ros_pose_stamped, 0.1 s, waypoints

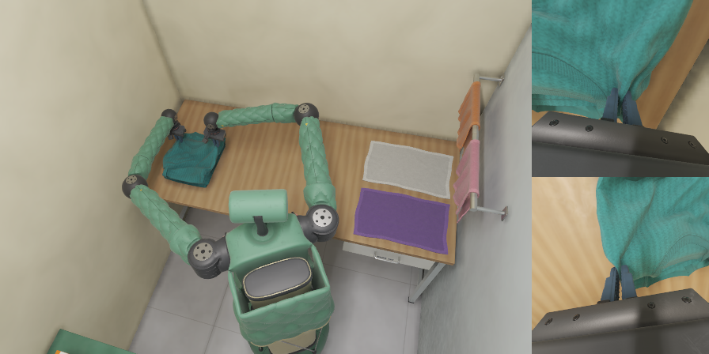R 846 89 962, 5 7 -100, 54 84 9, 6. L 1007 296 896, 0 0 -100, 54 84 0, 10. Base. Camera -567 40 2698, 54 -7 -84, -28 -96 -10
right_pose: {position: {x: 0.8455, y: 0.0893, z: 0.9616}, orientation: {x: 0.282, y: 0.958, z: 0.042, w: 0.012}}
right_gripper: {position: 0.0063}
left_pose: {position: {x: 1.0071, y: 0.2955, z: 0.8965}, orientation: {x: 0.280, y: 0.960, z: 0.000, w: 0.001}}
left_gripper: {position: 0.0097}
base: {forward: 0.0000, left: 0.0000, turn_left: 0.000}

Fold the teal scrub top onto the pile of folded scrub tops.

right_pose: {position: {x: 0.8455, y: 0.0894, z: 0.9614}, orientation: {x: 0.282, y: 0.958, z: 0.046, w: 0.011}}
right_gripper: {position: 0.0067}
left_pose: {position: {x: 1.0006, y: 0.3016, z: 0.9264}, orientation: {x: 0.279, y: 0.960, z: 0.001, w: -0.002}}
left_gripper: {position: 0.0054}
